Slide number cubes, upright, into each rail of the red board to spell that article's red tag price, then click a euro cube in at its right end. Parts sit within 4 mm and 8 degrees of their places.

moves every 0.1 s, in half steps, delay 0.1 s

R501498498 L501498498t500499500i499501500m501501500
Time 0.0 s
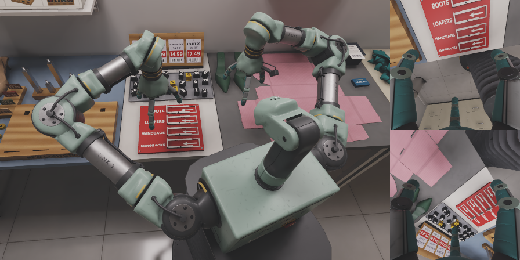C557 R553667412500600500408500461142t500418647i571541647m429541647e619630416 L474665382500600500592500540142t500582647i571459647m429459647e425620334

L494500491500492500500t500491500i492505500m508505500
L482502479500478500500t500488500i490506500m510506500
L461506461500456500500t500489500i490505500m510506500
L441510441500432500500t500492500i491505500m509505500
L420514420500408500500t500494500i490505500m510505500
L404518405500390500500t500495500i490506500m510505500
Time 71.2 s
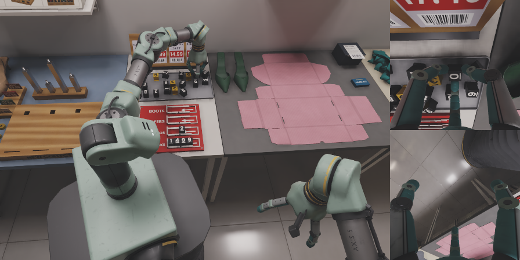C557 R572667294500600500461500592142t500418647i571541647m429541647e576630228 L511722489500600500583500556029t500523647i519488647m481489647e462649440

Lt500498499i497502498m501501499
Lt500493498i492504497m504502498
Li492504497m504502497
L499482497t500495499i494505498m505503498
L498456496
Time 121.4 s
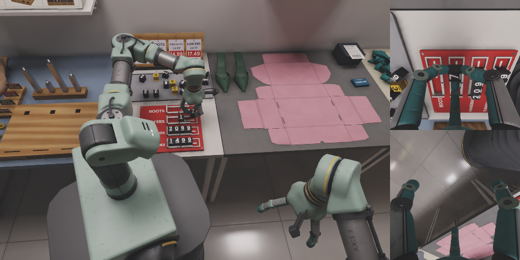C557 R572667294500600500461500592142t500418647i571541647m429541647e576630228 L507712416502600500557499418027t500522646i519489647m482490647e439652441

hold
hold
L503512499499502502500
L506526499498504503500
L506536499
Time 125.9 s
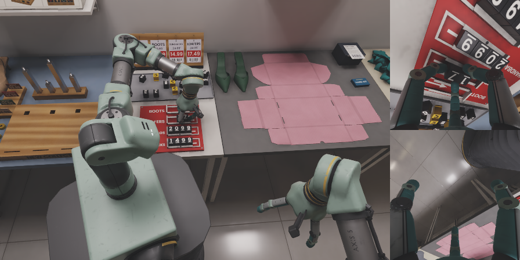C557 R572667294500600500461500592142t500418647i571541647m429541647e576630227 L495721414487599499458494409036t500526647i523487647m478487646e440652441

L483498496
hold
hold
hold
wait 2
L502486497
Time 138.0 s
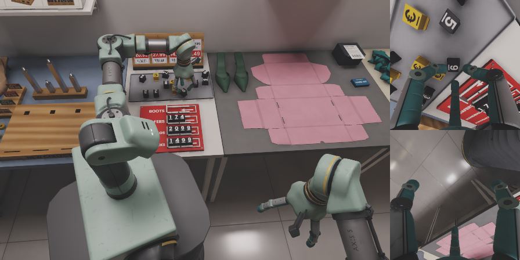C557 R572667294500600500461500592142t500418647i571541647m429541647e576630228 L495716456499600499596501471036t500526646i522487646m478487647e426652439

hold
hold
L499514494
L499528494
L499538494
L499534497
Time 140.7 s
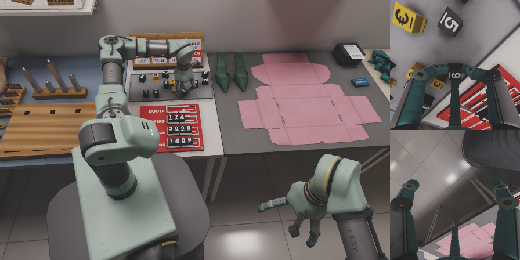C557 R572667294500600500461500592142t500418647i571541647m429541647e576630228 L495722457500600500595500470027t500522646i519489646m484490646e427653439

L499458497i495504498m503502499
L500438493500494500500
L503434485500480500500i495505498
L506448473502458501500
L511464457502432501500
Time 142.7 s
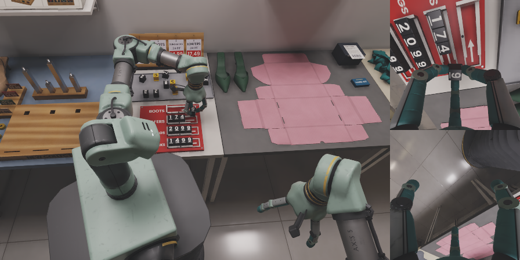C557 R572667294500600500461500592142t500418647i571541647m429541647e576630228 L507712418497600500456499590026t500522646i519489646m484491645e441653441

L503498485500474500500
Li494506497m502501499
hold
L499498497500500500500
hold
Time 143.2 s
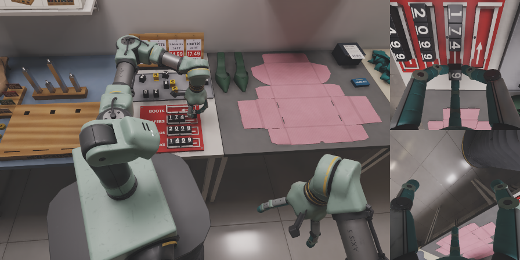C557 R572667294500600500461500592142t500418647i571541647m429541647e576630228 L507712415497600499443499582026t500522646i518489646m483491646e443654441

L499498497
L499506497
L498520496503500499500
L498532496t500493498i494507497m503502499
L498538496t500493497
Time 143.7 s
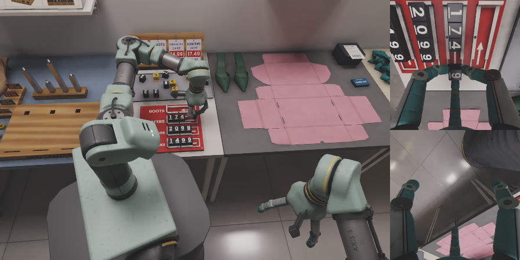C557 R572667294500600500461500592142t500418647i571541647m429541647e576630228 L507714415497600500443498582026t500522646i518489646m483491646e443654441

L497532498i493507496
hold
L497512498
L497510498
L497510498
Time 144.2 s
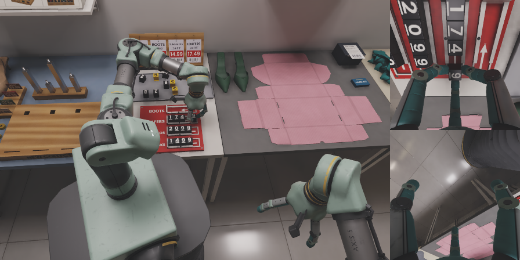C557 R572667294500600500461500592142t500418647i571541647m429541647e576630228 L507719415497600501443498582026t500522646i518489646m483491646e443656441

L498506499
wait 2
Lt500495498i495506497m502501499
Lt500498499i498502499m501500499
Lt500501500i501500500m499500500
Lt500502500i502499500m498499500
Lt500503500i502499500m497499500
Lt500502500
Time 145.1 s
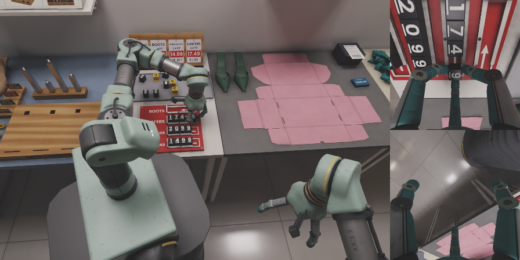C557 R572667294500600500461500592142t500418647i571541647m429541647e576630228 L507721415497600501443498582029t500524646i520488646m482490646e443657441

L499498497502500501500
L501500498500500512500i501500500m497498500
L501500498496500521500m497498501
L494500498496500521500i501499500
L483500496497500515500
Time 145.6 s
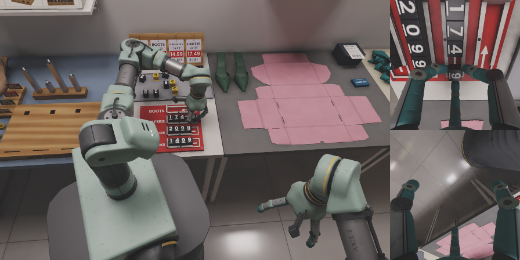C557 R572667294500600500461500592142t500418647i571541647m429541647e576630228 L507721415491600500443495582034t500525646i521488646m478488646e446657441

L469498497m499499500
L458498495501500503500t500501500
L456498495m500499500
L461500494
L474498495
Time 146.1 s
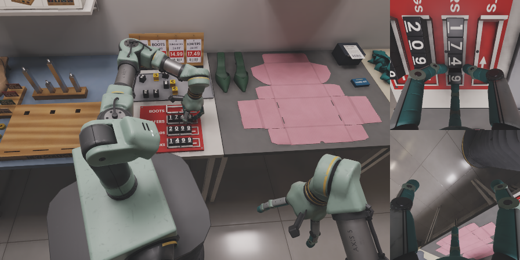C557 R572667294500600500461500592142t500418647i571541647m429541647e576630228 L501721415487599499443493582036t500526646i522487646m477487646e444657441

hold
hold
L497498498
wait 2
Lm501501500
hold
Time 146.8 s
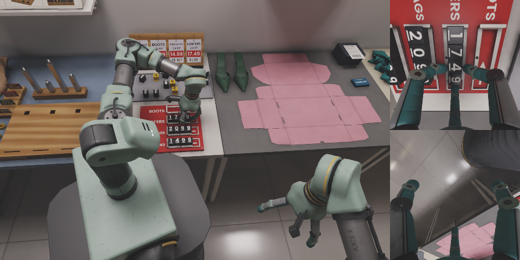C557 R572667294500600500461500592142t500418647i571541647m429541647e576630228 L499722415487599499443493582037t500526646i522487646m477486647e441657441

Lm502501500
hold
L497498498
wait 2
L501488498m503502499
L506478499
L507462500
L503452502
L490458512500496500500m502501499
L472472529501490498500m500500499
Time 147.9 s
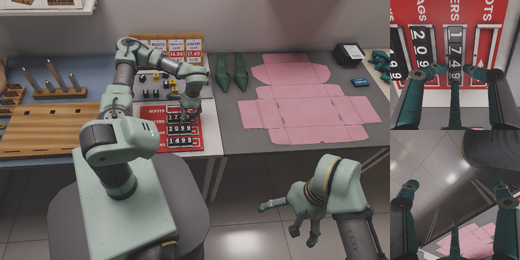C557 R572667294500600500461500592142t500418647i571541647m429541647e576630228 L499718415486599499443493582035t500526646i522487646m478488647e442655441

L444486557502482497500m499499500
L423494583503476495500
L400498607504470493500
L386500622504464493500
L376500630505462492500
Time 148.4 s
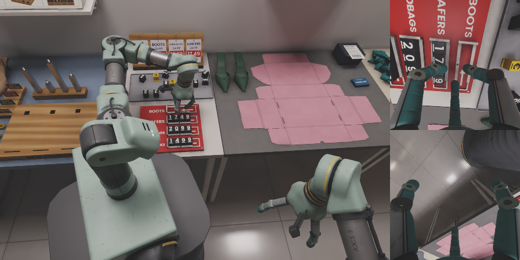C557 R572667294500600500461500592142t500418647i571541647m429541647e576630228 L490714426489599499434494575036t500526646i522487646m478487646e427653439

L374498633505460492500
L373498635505462492500
Re501498503 L373498635504460493500e414490457
L371500634504460493500e431496463
L374500633504460493500
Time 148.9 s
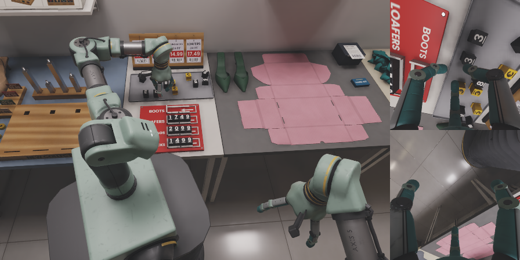C557 R572667294500600500461500592142t500418647i571541647m429541647e576630228 L466715451495600499417496556036t500526646i522487646m478487646e403650430

L382500621504464493500
L396500607503468495500
L420498580503476495500
L444498557502484497500
L468496532501490498500
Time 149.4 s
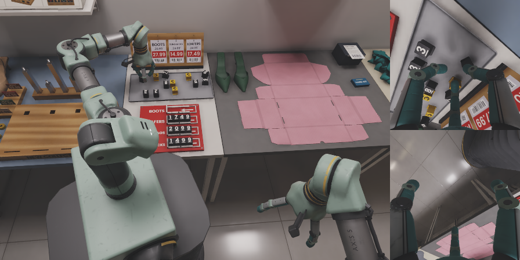C557 R572667294500600500461500592142t500418647i571541647m429541647e576630227 L445716474499600499406499535036t500526646i522487646m478487646e395649425

hold
hold
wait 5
L501496498
hold
hold
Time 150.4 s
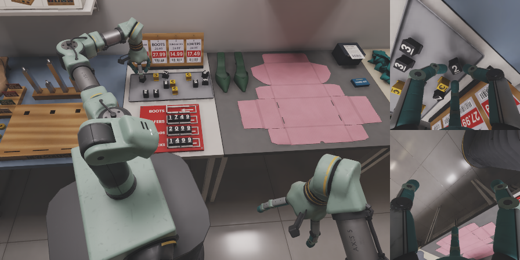C557 R572667294500600500461500592142t500418647i571541647m429541647e576630227 L441716479500600500405500531036t500526646i522487646m478487646e395649425

L499496497
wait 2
L498514499501506498500
L500532500503512499500
L500540500503514499500
L500536500
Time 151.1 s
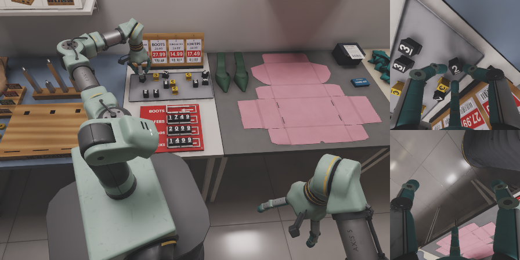C557 R572667294500600500461500592142t500418647i571541647m429541647e576630227 L441717479500600500406500533036t500526646i522487646m478487646e395649425

L501522498500504500500
L499510497
L499502497
hold
hold
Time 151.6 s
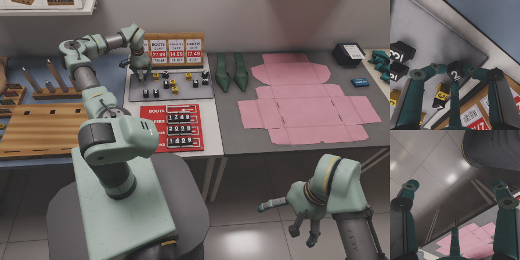C557 R572667294500600500461500592142t500418647i571541647m429541647e576630227 L441722479500600500407500537036t500526646i522487646m478487646e396650426

Lt500497500i497502500m503502500
Lt500496500
Li497502500m503502500
Lt500496500i496502500m504502500
Lt500496500i501500500m499500500
Lt500501500i499500500m501500500
Lt500498499i495503498m505503498
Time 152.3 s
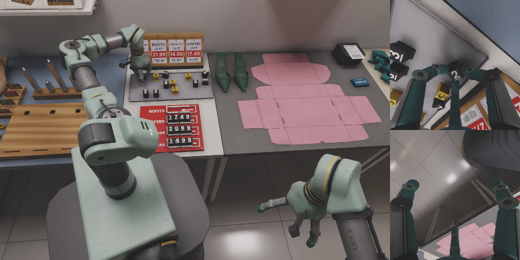C557 R572667294500600500461500592142t500418647i571541647m429541647e576630227 L441722479500600500407500537029t500521647i520488647m480489647e396650426

Lt500495498i490506496m510505496
L499492497i491505496m509505496
L499470497t500495498
L500446496500502500500e497498498
L510436488500514500500
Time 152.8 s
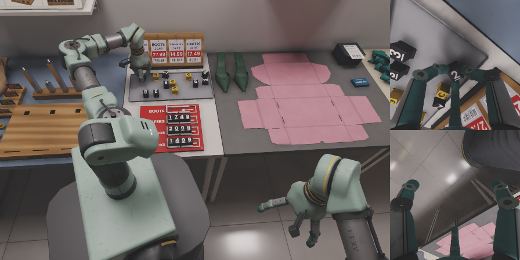C557 R572667294500600500461500592142t500418647i571541647m429541647e576630227 L442721479500600500407500537027t500521646i519490646m481490646e396650426

L527440477500532500500m508503497
L549456460500560500500
L572470444502586501500
L591482428499610502500
L606492416499628502500
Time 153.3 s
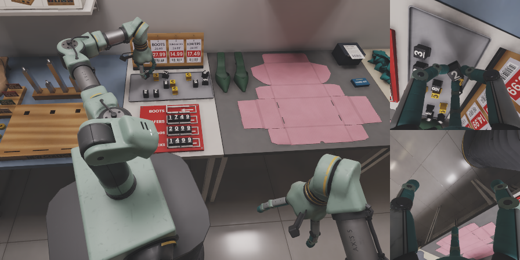C557 R572667294500600500461500592142t500418647i571541647m429541647e576630227 L449712474500600501423500564026t500521646i519490646m481490646e396648426

L612496410499636502500e550504530
L616500408499640502500e558512532
L616500408499642502500
L617498406497642501500
L617498406496642502500
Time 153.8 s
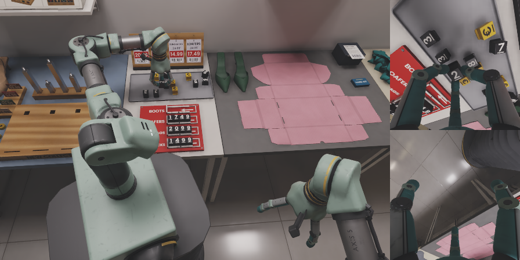C557 R572667294500600500461500592142t500418647i571541647m429541647e576630228 L471712457499600501502499600026t500521646i519490646m481490646e404649431

L617498406496642502500
L616500408496642502500
L613500409496640500500
L606500416496630500500e610518528
L594498425496614500500
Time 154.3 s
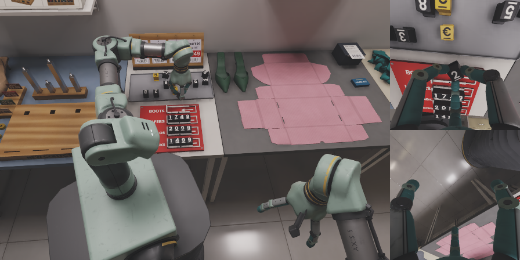C557 R572667294500600500461500592142t500418647i571541647m429541647e576630228 L493712440497600500582502557026t500521646i519490646m481490646e422653438

L571496441497588501500
L549496458498562499500i491502497
L527498477498536499500
L512496489
hold
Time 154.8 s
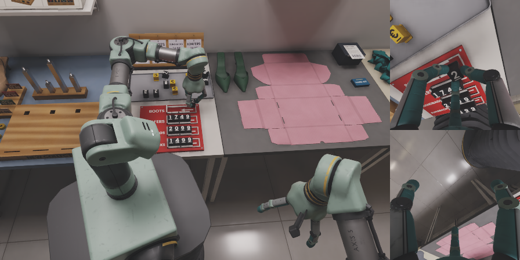C557 R572667294500600500461500592142t500418647i571541647m429541647e576630228 L505712431497600500599503512027t500520646i519489646m481490646e437655441

L499496497500502500500
hold
L499498497
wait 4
Li492504496m509502496
hold
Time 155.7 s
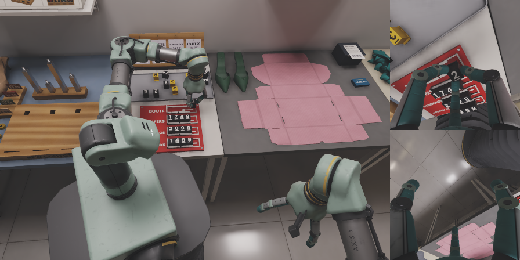C557 R572667294500600500461500592142t500418647i571541647m429541647e576630228 L506712431497600499600503509027t500520646i519489646m481490646e438655441

hold
L497512498503502499500
L497526498504502498500
L497538498
L497536498
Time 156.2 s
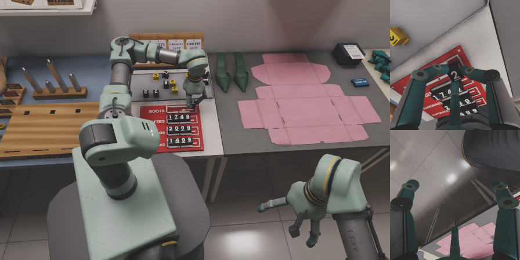C557 R572667294500600500461500592142t500418647i571541647m429541647e576630228 L506715431498600500600502508027t500520646i519489646m482489646e437655441

L497526498
L495514497
L497510498
L497510498
hold
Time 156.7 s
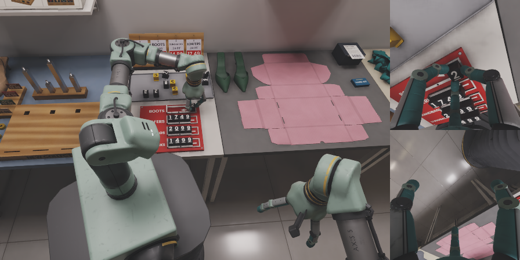C557 R572667294500600500461500592142t500418647i571541647m429541647e576630228 L505720431498600501600502508026t500520646i519489646m482490646e437657441

hold
L498504499i492502497m508503497
hold
hold
hold
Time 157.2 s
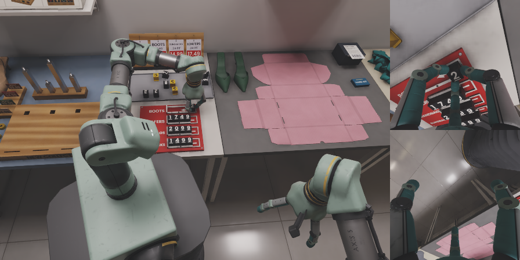C557 R572667294500600500461500592142t500418647i571541647m429541647e576630228 L505721431498600501600502508026t500520645i519489646m481490646e437657440

Lt500497499i494502498m507502498
Lt500499500i498501500m502501500
Lt500501500i501500500m499500500
Lt500502500i502499500m498499500
Lt500503500
Lt500502500
L499496497501500503500
L501498498499500513500
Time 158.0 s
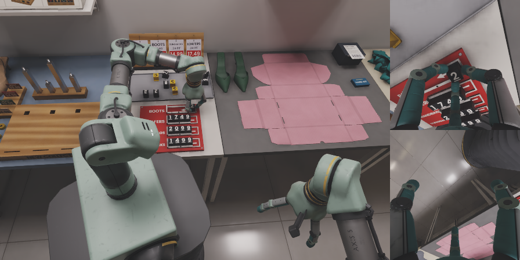C557 R572667294500600500461500592142t500418647i571541647m429541647e576630228 L505721431498600501600502508031t500523646i521488646m479489646e437657440

L502500497498498522500
L491500496496498521500t500502500m499499500
L474498495497498515500i501499500
L448498495t500502501
L429498492500500504500m499499500
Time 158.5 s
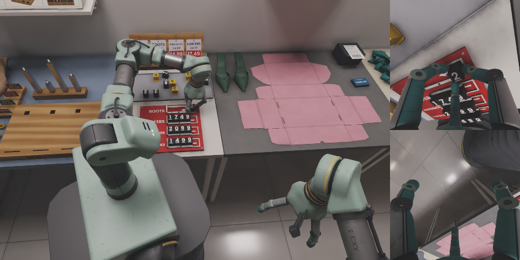C557 R572667294500600500461500592142t500418647i571541647m429541647e576630228 L504721431487599499599513508034t500524646i521488646m478488646e441657441

L424498492
L432498492t500501500
L454498494
L474498495
hold
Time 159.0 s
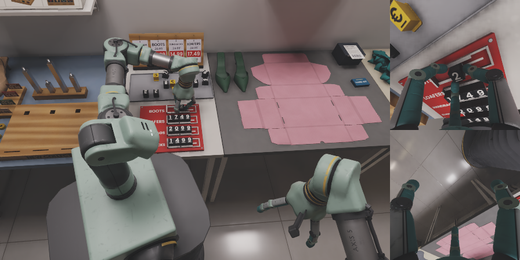C557 R572667294500600500461500592142t500418647i571541647m429541647e576630228 L491722430486599499599514508036t500526646i522487646m477487646e430656440

hold
hold
hold
L501488498
L506476499
L508460498
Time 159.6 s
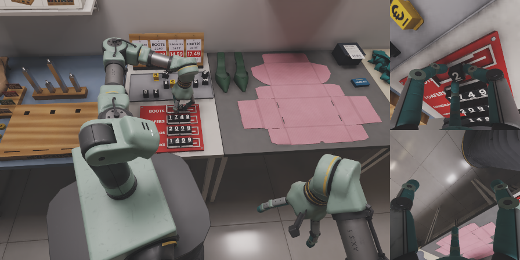C557 R572667294500600500461500592142t500418647i571541647m429541647e576630228 L491721430486599499599514508036t500526646i522487646m477487646e429656439

L504452500
L499460513501498498500
L488474530
L476488560500494496500
L464494589502492494500
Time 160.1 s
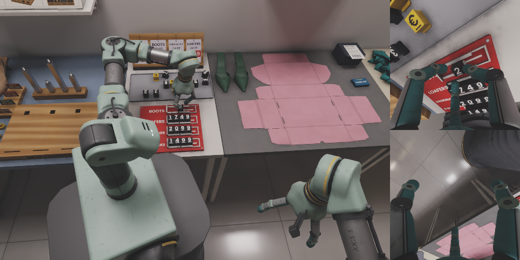C557 R572667294500600500461500592142t500418647i571541647m429541647e576630228 L491715432487599499599513509036t500526646i522487646m477487646e429654439

L455498614503490492500
L447500630504488491500
L444500640504486491500
L441500643504486491500
L440500645502486489500
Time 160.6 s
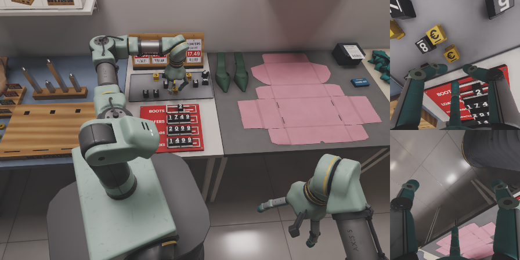C557 R572667294500600500461500592142t500418647i571541647m429541647e576630228 L483715455492600499598508517036t500526646i522487646m477487646e420652437

L441500643502486489500
L446500632504488491500
L453500615503490492500
L463498588503492495500
L474498562503494495500
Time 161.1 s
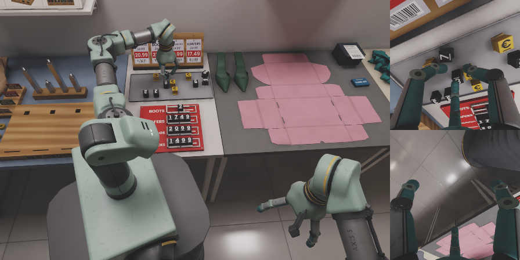C557 R572667294500600500461500592142t500418647i571541647m429541647e576630227 L472716481498600499597502525036t500526646i522487646m477487646e418652437

L485496535
hold
hold
hold
hold
hold
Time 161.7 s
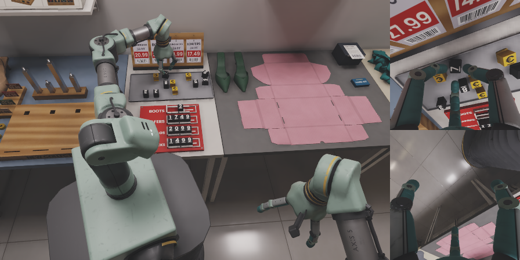C557 R572667294500600500461500592142t500418647i571541647m429541647e576630227 L470716487500600500596500527036t500526646i522487646m477487646e420653437

hold
L499496497
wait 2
L501512498
L501528498
L501538498
L499534497
L499522497
hold
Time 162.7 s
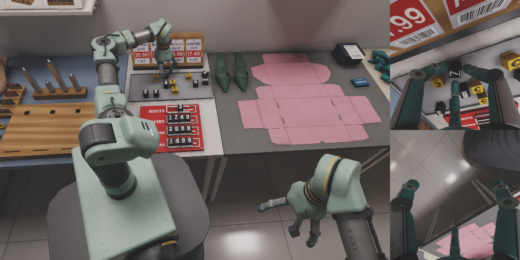C557 R572667294500600500461500592142t500418647i571541647m429541647e576630227 L470721487500600500596500527036t500526646i522487646m477487646e421653437

L499502497500500500500
hold
L499496497
hold
Lt500496500i497501500m503502500
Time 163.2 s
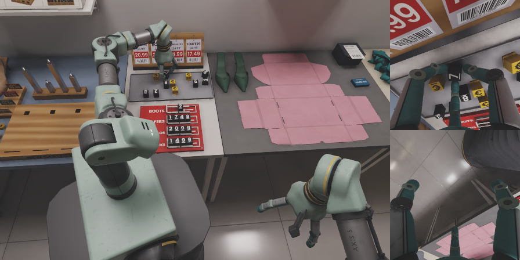C557 R572667294500600500461500592142t500418647i571541647m429541647e576630227 L470722487500600500596500527036t500526646i522487646m477487646e421654437

Li497502500m504502500
Lt500496500i497502500
Lt500496500i497502500m504502500
Lt500501500i501500500m504502500
Lt500499499i499501499m501501499
Lt500495498i494504497m505503497
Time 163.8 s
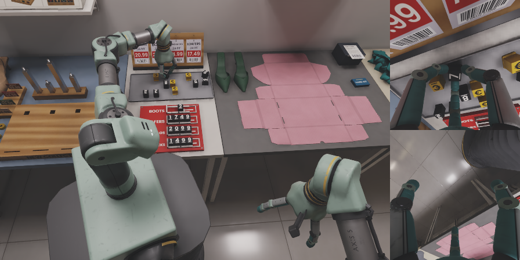C557 R572667294500600500461500592142t500418647i571541647m429541647e576630227 L470722487500600500596500527030t500523647i520488647m481489647e421654437

Lm504502498
L499492497
L499470497
L502446494500502500500
L507436481500510500500
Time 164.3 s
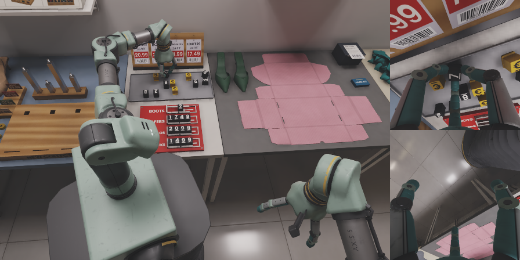C557 R572667294500600500461500592142t500418647i571541647m429541647e576630227 L470721487500600500596500527027t500521646i519488646m482490646e421654437

L519440463500520500500
L537456436500538500500
L554470409501554498500
L569484385501570498500
L578492367501582498500
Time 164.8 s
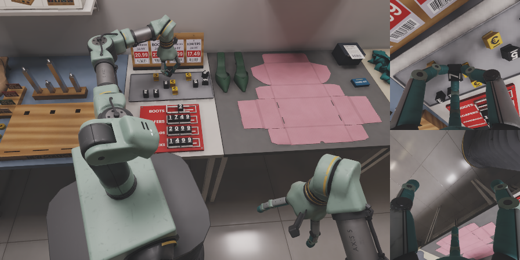C557 R572667294500600500461500592142t500418647i571541647m429541647e576630227 L476712478500600500600500507027t500521646i519488646m482490646e419652437

L585498357499588497500
L588500352499590497500i494505498m505502498
Re501500503 L588500352499590497500t500495498i493506497m506503497e549506512
L587500354501590498500i494505498m505502498e561508516
L579500366501582498500i495505498m504502499e570506517
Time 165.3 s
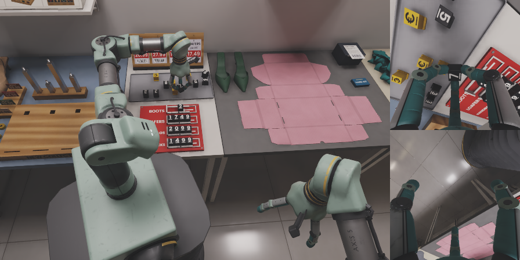C557 R572667294500600500461500592142t500418647i571541647m429541647e576630227 L493712451501600500587499451027t500521646i519489646m483490646e422653438

L570498381501574498500i494505497m504502498
L552500408500556500500t500496498i494505497
L537498436500540500500i495504498m503502499
L519498463500522500500
hold
